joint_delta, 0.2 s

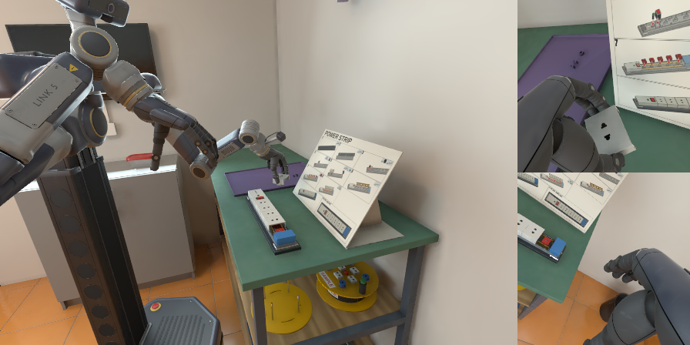R joints 85 81 -42 134 94 -100 35, 322 -261 313, 0 0 -100, 98 17 0, 96, tips 15 -12 123, 21 106 124, 4 106 125, -13 107 122, -28 104 102. L joints 12 35 -39 91 -15 -104 83, 553 177 103, 19 -10 -98, -50 -87 0, 50, tips 15 -14 124, 24 -79 125, 6 -79 125, -10 -43 56, -22 -41 51. Torso joints 560. Base. Camera 484 -765 454, -2 95 -33, 100 0 -6

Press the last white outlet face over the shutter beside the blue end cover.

Rt500500500 L458501482509517514488485t503458487i498523495m499522493r500501500l501501500 B500500500
